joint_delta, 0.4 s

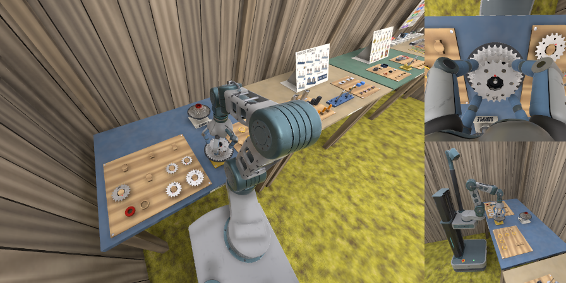R joints 14 -18 -20 136 0 64 -53, 438 -28 121, 0 0 -100, 55 84 0, 91, tips 0 -55 157, 55 0 157, 0 54 157, -55 0 157. Torso joints 551. Base. Camera 14 140 673, 62 -19 -76, -30 -95 0

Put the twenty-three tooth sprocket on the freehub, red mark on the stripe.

R499500507507500486501485t500505499i492500499m500493499r508500499 B500500500
